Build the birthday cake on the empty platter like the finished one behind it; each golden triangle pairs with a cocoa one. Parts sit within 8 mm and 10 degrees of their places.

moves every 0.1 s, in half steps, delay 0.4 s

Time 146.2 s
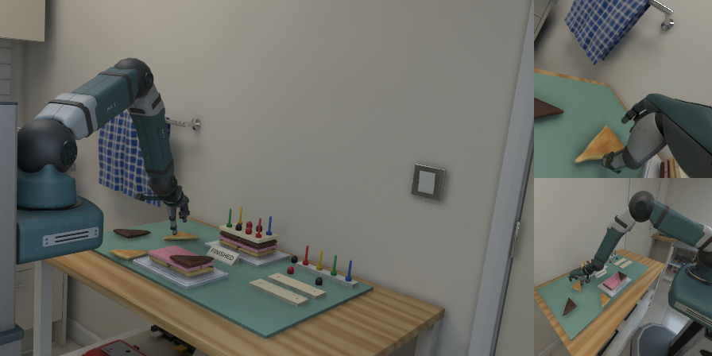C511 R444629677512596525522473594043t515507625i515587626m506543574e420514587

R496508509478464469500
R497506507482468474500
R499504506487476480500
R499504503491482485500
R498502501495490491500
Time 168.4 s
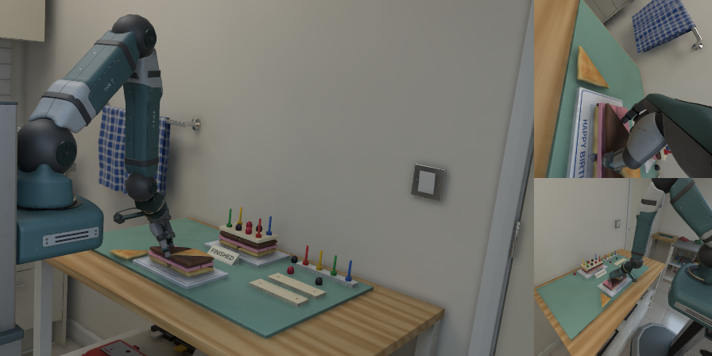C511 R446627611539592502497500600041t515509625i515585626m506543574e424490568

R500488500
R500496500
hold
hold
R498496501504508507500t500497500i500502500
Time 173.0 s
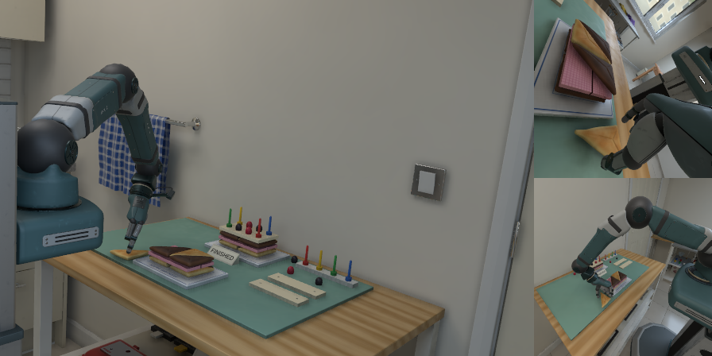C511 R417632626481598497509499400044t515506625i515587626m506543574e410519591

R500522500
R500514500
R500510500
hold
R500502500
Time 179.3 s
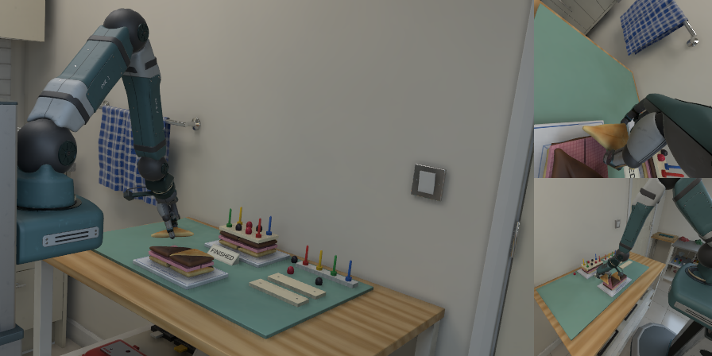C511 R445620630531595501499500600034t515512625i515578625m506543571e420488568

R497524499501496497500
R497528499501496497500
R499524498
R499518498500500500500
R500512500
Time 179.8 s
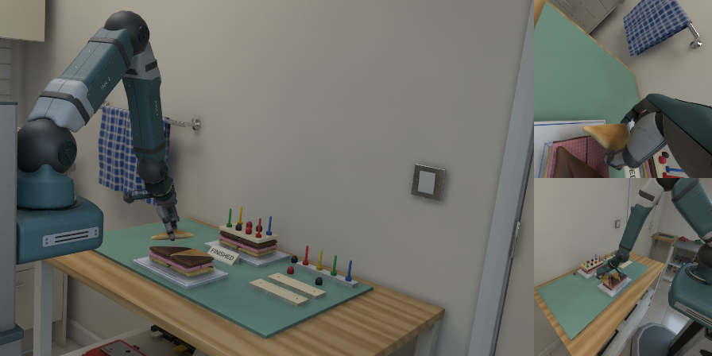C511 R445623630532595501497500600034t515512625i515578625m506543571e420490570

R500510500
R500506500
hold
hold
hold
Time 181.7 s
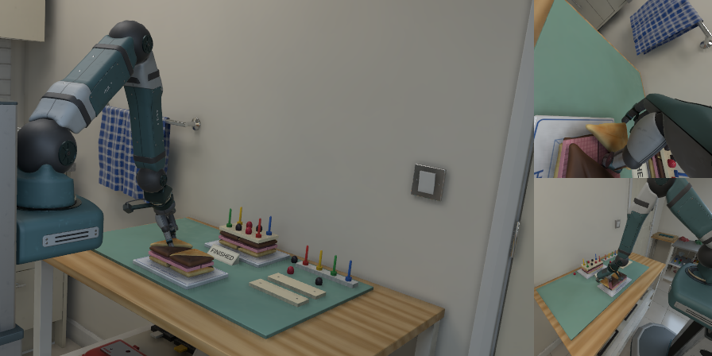C511 R445628630534594499494503600041t515508625i515585625m506543573e421493573

R503496493487490498500
R501498486496498500500
R500500481
R501500483
R501500486
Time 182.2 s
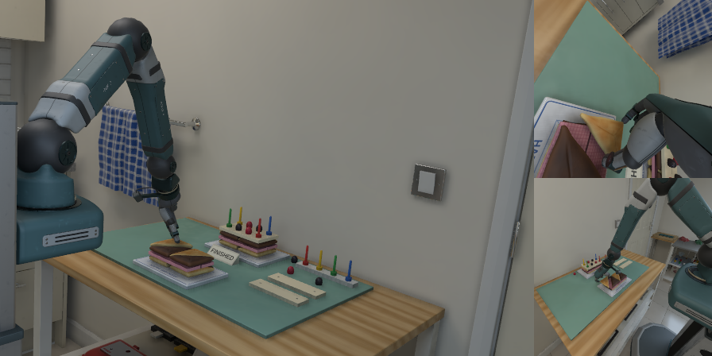C511 R447625631538591484478526594041t515508625i515585625m506543574e421492572

R500500488500502500500
R501500490
R500498493
R500492496
R501484497
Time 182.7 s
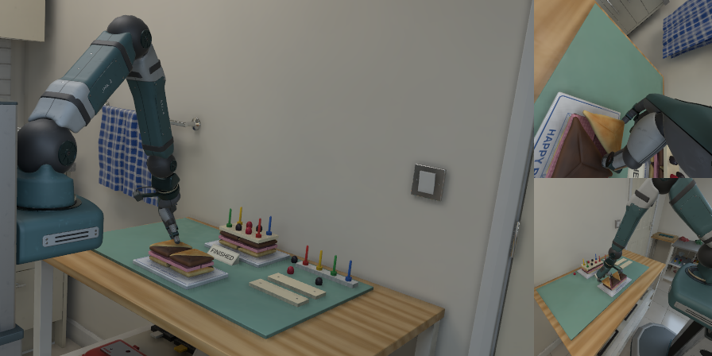C511 R447625626538591482477528593041t515508625i515585625m506543574e421491571

R502478499
R500476500
R500480500
R500484500
R503490501
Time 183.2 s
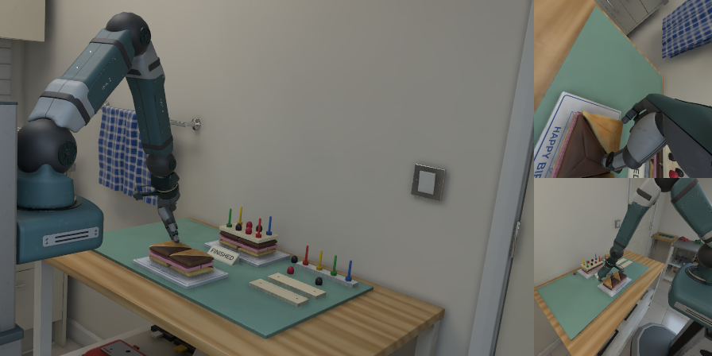C511 R447623625538591482478528593041t515508625i515585625m506543574e420488568

hold
R500500500
hold
R503500498t500503499i500498500
R518498491503508501500
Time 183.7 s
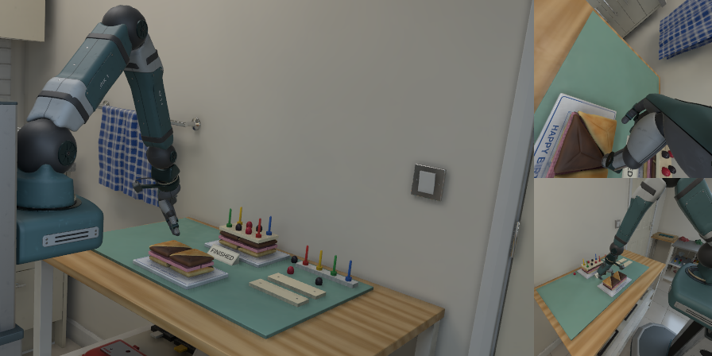C511 R447618625538591482478528593041t515508625i515585625m506543574e420486566

R537498480506516501500t500499500
R562502467506524501500t500501500i500496500m500500499
R583506456508530502500i500499500m500500501
R597512448510538501500
R607516441512540500500
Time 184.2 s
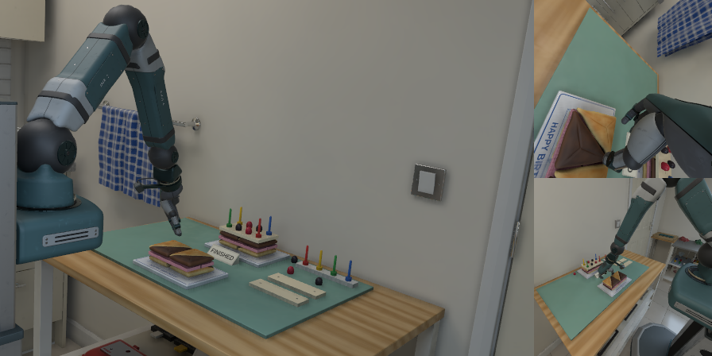C511 R451618623537591481483526595038t515510624i515583625m506543574e421486565

R612518438512542500500
R612518438512542500500
R612520438512540500500
R613520435512540497500
R613522435512538497500
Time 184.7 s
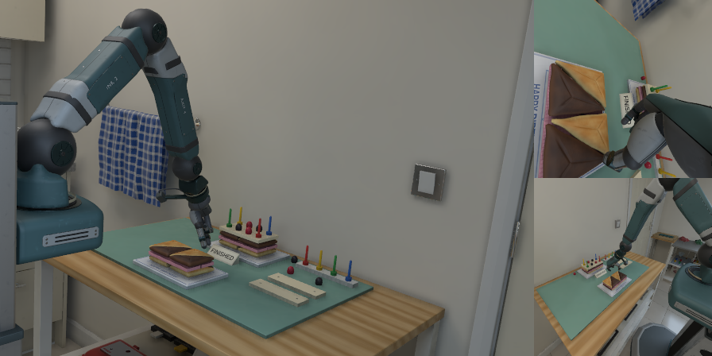C511 R476622610528594479517517597036t515511624i515582625m506543575e435488560

R609524437512538497500
R601524443512534497500
R590522447510528496500
R568520458508520498500
R548518471505514497500
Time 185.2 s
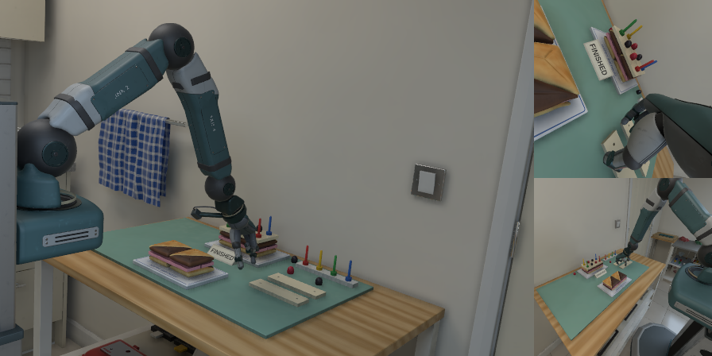C511 R505628594521596481551506586036t515511624i515582625m506543575e451496553

R526510484503508498500
hold
R502500499
hold
R500502500
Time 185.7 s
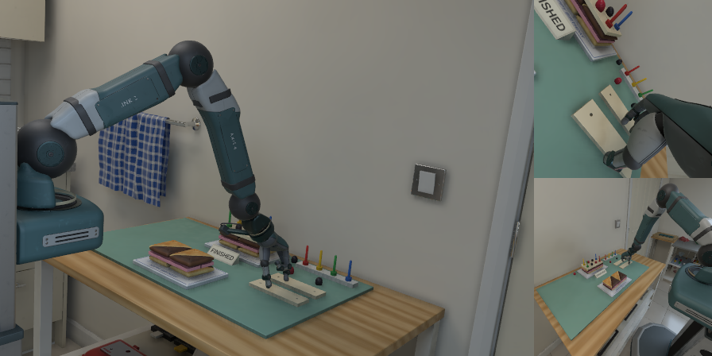C511 R521633585519597484566500575036t515511624i515582625m506543575e460503549

R499512498
R499520498
R500522500
R500518500
R500514500
R500508500
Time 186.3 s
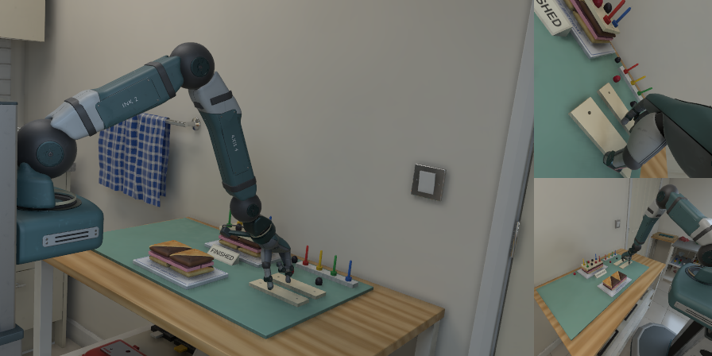C511 R521634585519597484566500575036t515511624i515582625m506543575e460504549

hold
hold
Rt500505500i500495500
hold
Ri500495500
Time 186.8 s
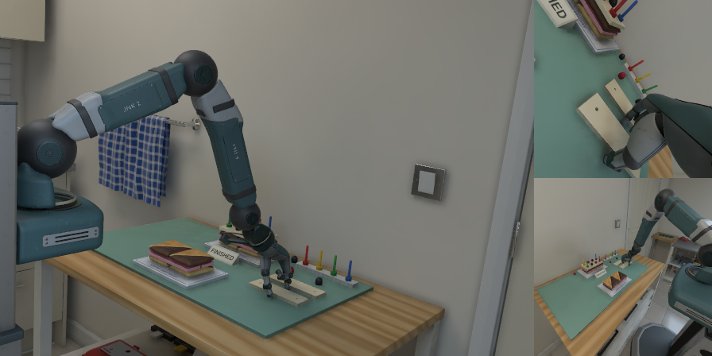C511 R521638585519597484566500575036t515511624i515582625m506543575e462507550

Rt500504500i500495500
Rt500504500
Ri500496500
Rt501500500i501500500
Rt501504500i501496500m500500499
Rt501506499i501495499m500500497
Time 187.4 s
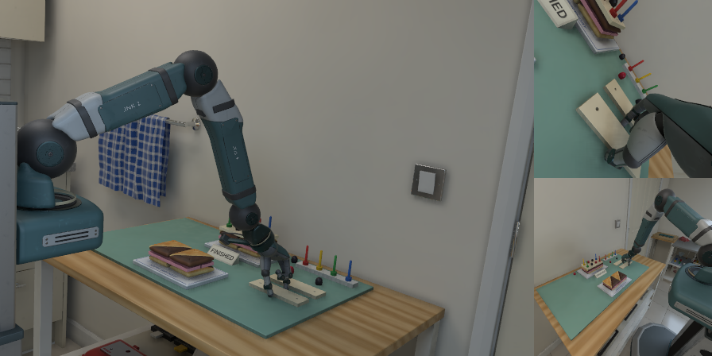C511 R521638585519597484566500575029t515516624i515575625m506543575e462507550

Ri500494499
Rt500506499i500494499m500500497
Rm500500497
Rm500500497
Rt501506500m500500497
R502500499505508504500
R503500498511518510500m500500497
R502500496517530516500
R500500496520536518500
R492502491524540516500
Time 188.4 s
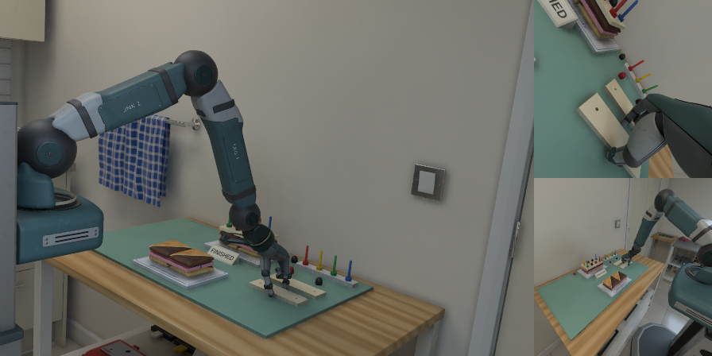C511 R521638585518597484568500574025t514518624i515573625m506543568e462507550

R486502485526544515500
R484502482527544514500
R484502482531544512500
R481500481530542510500
R481502481528538507500
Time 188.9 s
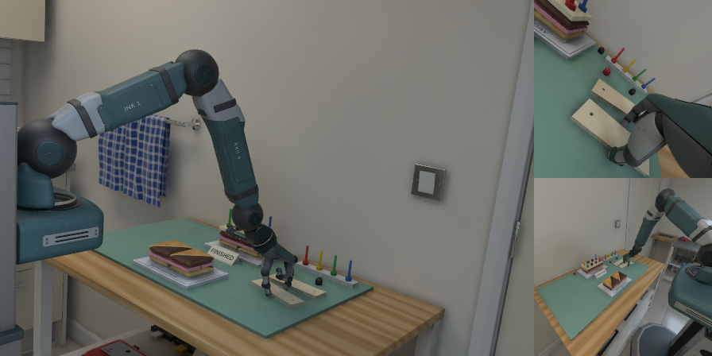C511 R519638583500600501588499547025t513519624i515574625m506543566e463506548

R486502485525532503500
R491500489520524502500
R494490494510512501500
R494474499
R479450508497494499500
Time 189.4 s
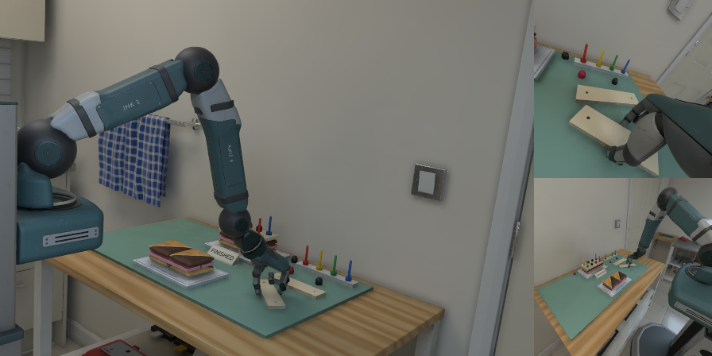C511 R515638580497596528599499511024t515519624i515574625m506543566e463505546

R459432521494486499500
R432438530493480500500
R412452540492474498500
R402466546492468498500
R397474547492466498500
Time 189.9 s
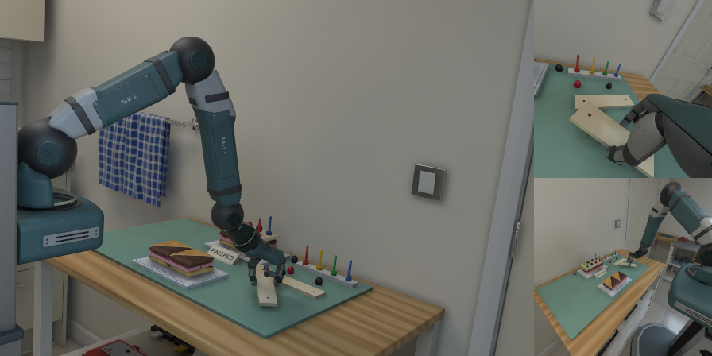C511 R510628581497595531599499511025t515519625i515574625m506543566e457497545

R394478549492464498500
R392482550492464498500
R393486552492462498500
R393490552491460496500
R397494547492462495500
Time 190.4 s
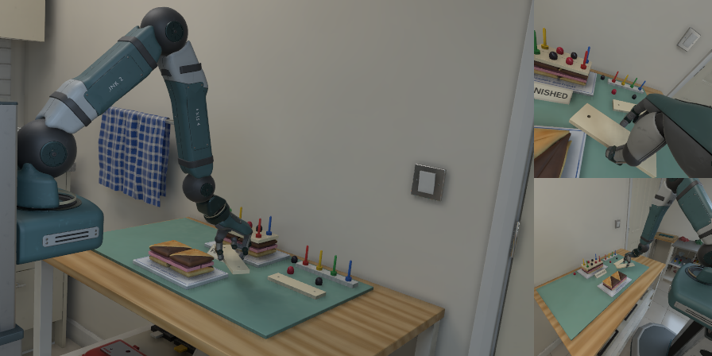C511 R484619592492597522592498539025t515519625i515574625m506543566e442485549

R409498542495466496500
R429502534496474498500
R447506525497482499500
R469504514498490501500
R488502507
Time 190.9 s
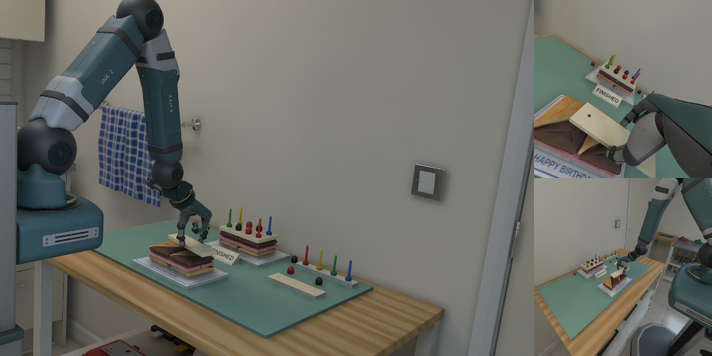C511 R458617602491599512574499567025t515519625i515574625m506543566e429481554

hold
hold
R498508501
R500516500501502502500
R500518500
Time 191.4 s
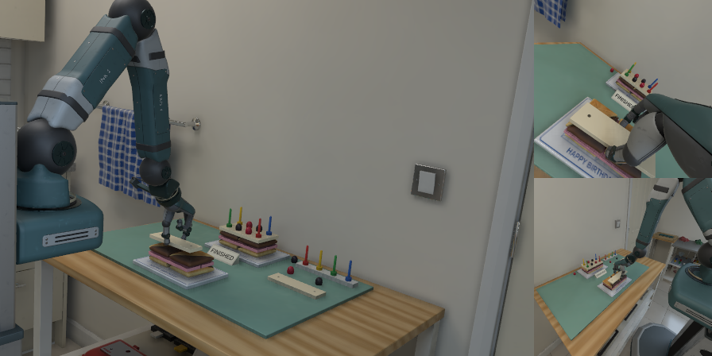C511 R451618606490599509568500574025t515519625i515574625m506543566e426481557

R500516500
R500512500
R500508500
R502506499
R502504499
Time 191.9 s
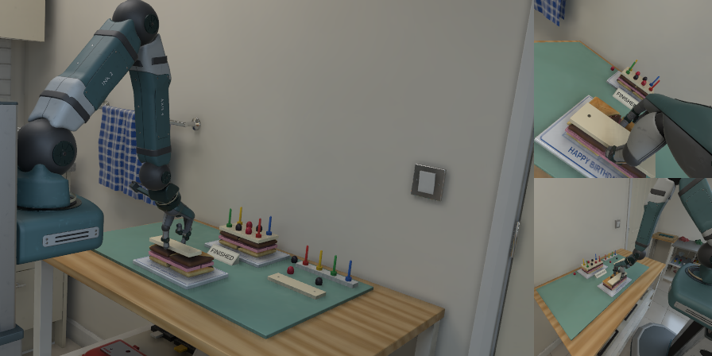C511 R450621606490599510568500573025t515519625i515574625m506543566e427483559

hold
hold
R499500498t500503500i501495500m500501499
Rt500501500i500498500m500501500
Rt500499500i500501500m500499500
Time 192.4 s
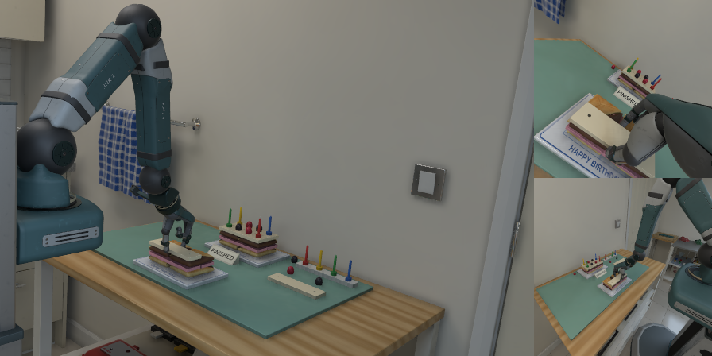C511 R451623606490599510569500573025t515519625i515574625m506543566e428485561

R500500500t500497500i500504500m500499501
Rt500496500i500505500
hold
Rm500500502
Ri500501500m500500505
R500498500i500501500m500500506
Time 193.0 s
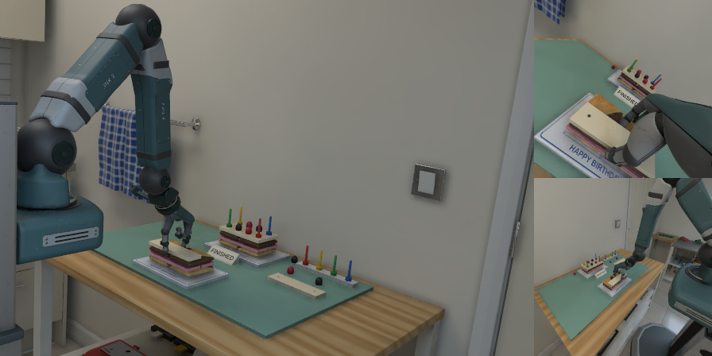C511 R450623606490599510569500573029t515515625i515577625m506543566e428485561

R500494500m500501505
R500488500m500501503
R500482500
R500478500m500500501
R500480500
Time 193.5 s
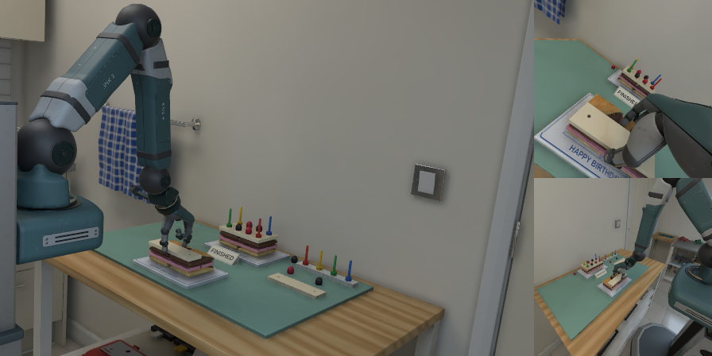C511 R450622606490599510569500573033t515514625i515579625m506543572e428485560

R500486500
hold
hold
hold
R515490498499500498500t500498500i500503500
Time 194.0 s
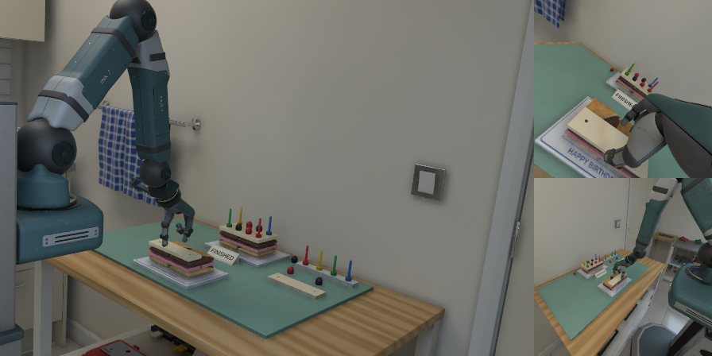C511 R450618606490599510568500573033t515514625i515580625m506544574e426482557

R533484496498502497500
R555488494496502493500
R576498493495504491500
R594506492494504490500
R604512490493502488500
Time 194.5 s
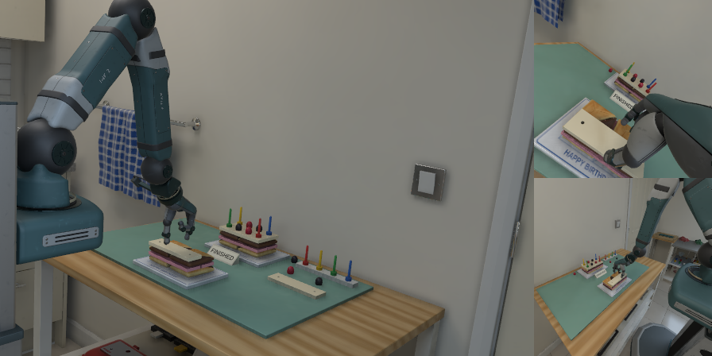C511 R454616605491599509569500572035t515512625i515582625m506543574e426480555

R606516489491502489500
R606520489491502489500
R608520488491500489500
R608522488491498489500
R605524487491498489500
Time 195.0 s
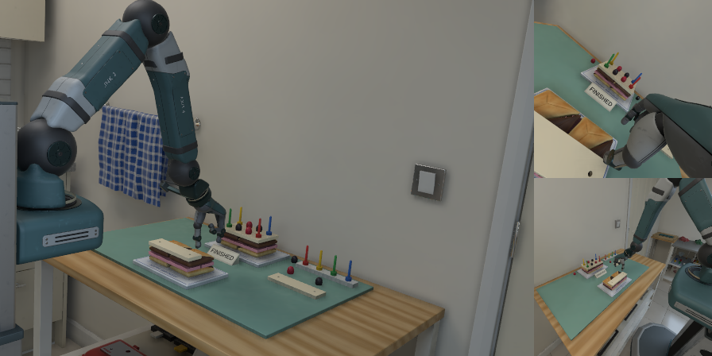C511 R478618604500600503571498571036t515512625i515582625m506543574e437485554

R606526489491498489500
R604526490489496490500
R601528489490496492500
R594528489490496492500
R582526492493496493500
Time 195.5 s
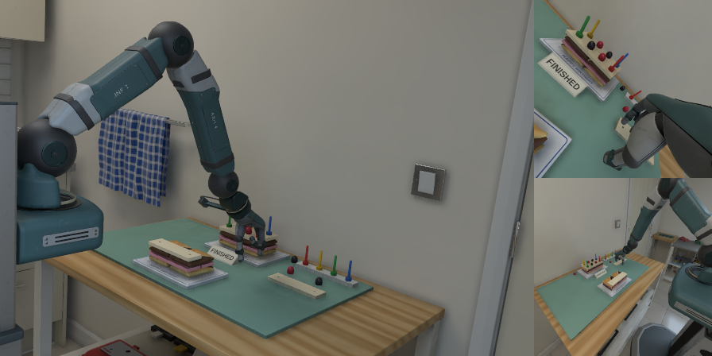C511 R507624601509599494569498572036t515512625i515582625m506543574e450496554

R561524493494496494500
R544520494497496495500
R523510495498498497500
R506504499
R500500500
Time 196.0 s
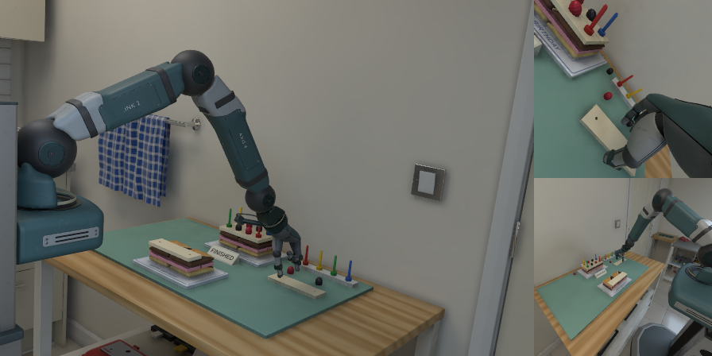C511 R531632599515598486567500575036t515512625i515582625m506544574e461509554

hold
R500500500
R499510498
R499520498
R500522500
R500518500
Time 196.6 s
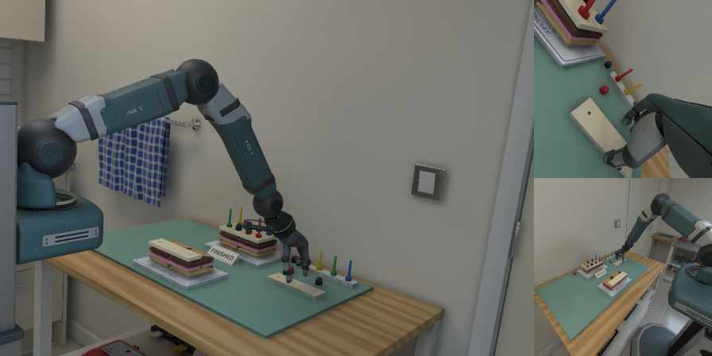C511 R534633599517597485566500575036t515512625i515582625m506544574e463511553

R500512500
R500508500
hold
hold
hold
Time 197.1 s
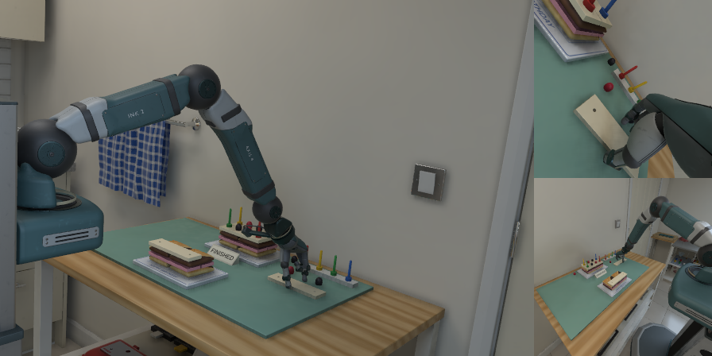C511 R534638599517597485566500575036t515512625i515582625m506544574e464515554

Rt500505500i500495500
hold
Ri500495500
Rt500504500i500495500
R500502500t500504500i500495500
Rt500504500i500495500
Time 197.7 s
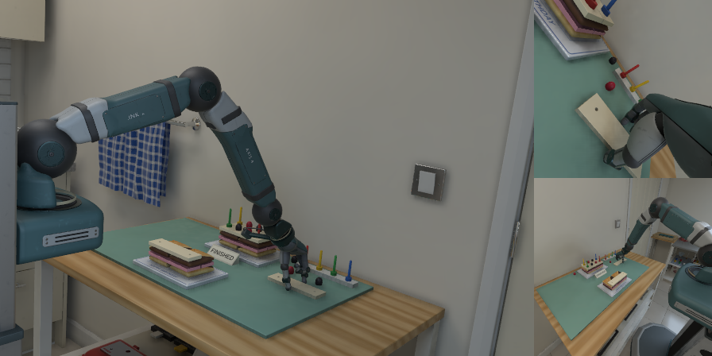C511 R534638599517597485566500575033t515513625i515580625m506544574e464515554

Rt500502499i500498500
Rt501506499i501495499m500500498
Rm500500497
Rt501507499i501494499m500500497
Rm500500497
Rm500500497
Rm500500497
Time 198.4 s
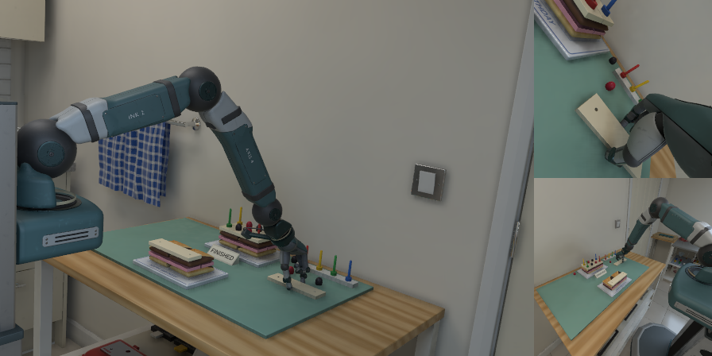C511 R534638599517597485566500575027t515517624i515574625m506544573e464515554

hold
Rm500500497
R500500500504506502500
R502500499510516508500
R503500498515526512500
R503500498519536516500
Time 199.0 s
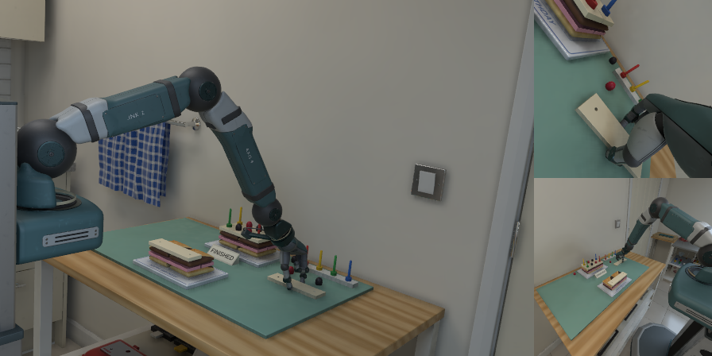C511 R534638599517597485566500575026t515518624i515574625m506544568e464515554

R501500494523542519500
R496500490528546518500
R492500486531548516500
R492500484531546512500
R493500485529540508500
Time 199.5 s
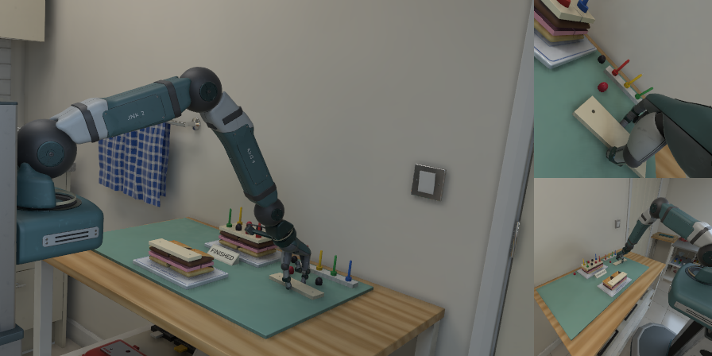C511 R534638599504600496581499559025t514519624i516574625m506544566e465515553

R495500489522530505500
R499494494514520503500
R501482497
R488470503500500500500
R462464511497492502500
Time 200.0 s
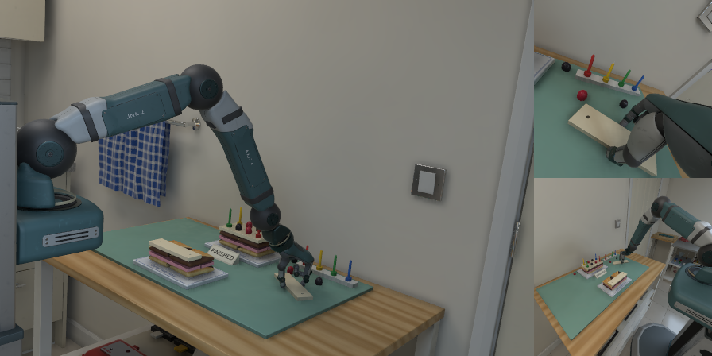C511 R531638596496597523598499522025t515519624i515574625m506544566e465514551

R437462520493486504500
R417466525490480506500
R407470529488476507500
R404472531488476507500
R402474532490476506500
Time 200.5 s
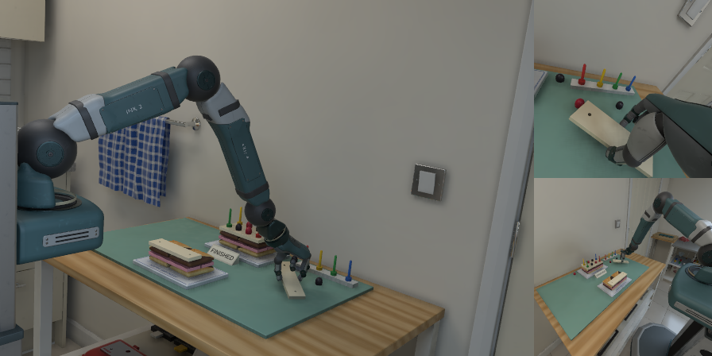C511 R526632598494596526598501520025t515519624i515574625m506544566e460505551

R402476532489474505500
R401478533487472506500
R401478533488472507500
R401478533490472506500
R401478533489470505500
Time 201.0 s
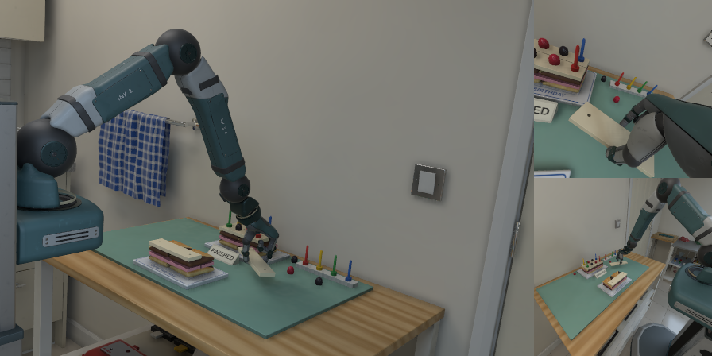C511 R501624604485598514591509540025t515519624i515574625m506544566e448494554

R405482533489472505500
R411486531489474505500
R425490527490476504500
R442494519494482501500
R463498513497490502500
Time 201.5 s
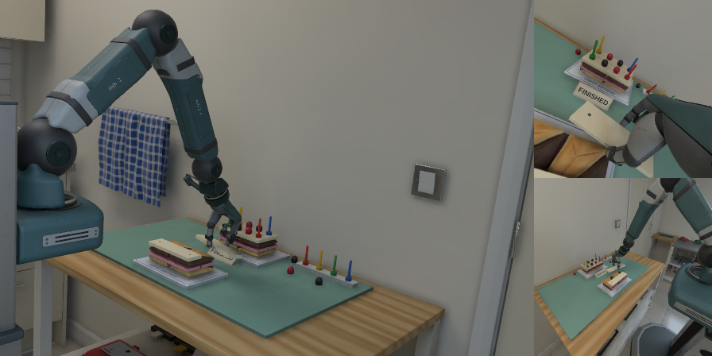C511 R474618611479598498577518561025t515519624i515574625m506544566e435486557

R483500506498496501500
hold
R498500501
hold
R500504500
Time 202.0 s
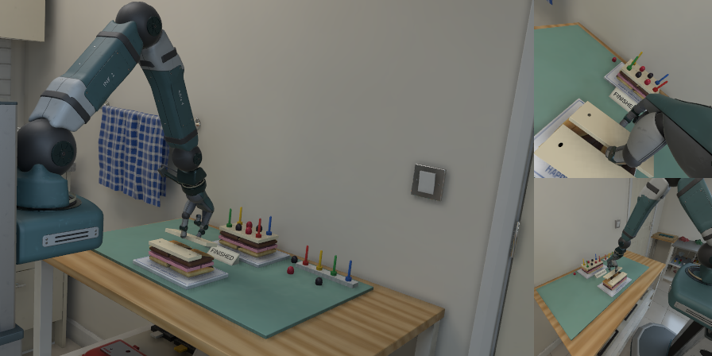C511 R459617615478597488566523572025t515519624i515574625m506544566e429484559

R501514502501502502500
R503518501
R502518499500502500500
R500514500
R500512500
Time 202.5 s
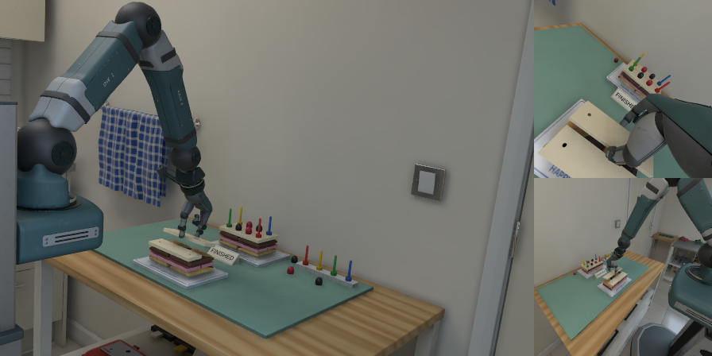C511 R459617616478597488566523572025t515519624i515574625m506544566e429485560

R500508500
R500504500
hold
R500500500
hold
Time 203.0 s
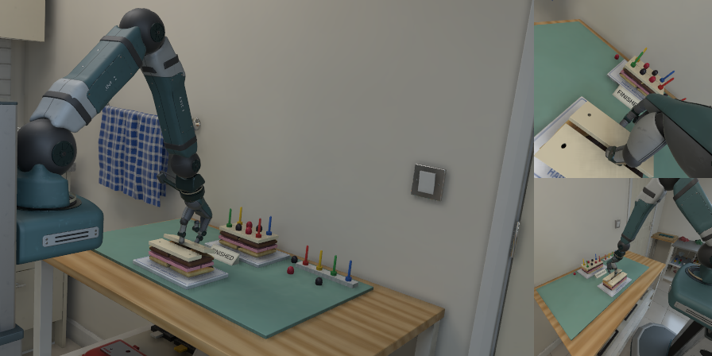C511 R459622616478597489567523571025t515519624i515574625m506544566e431488562

hold
Rt501504500i500496500
Rt500501500i500499500
Rt500499500i500501500
Rt500497500i500503500
Rt500496500i500504500
Rm500500502
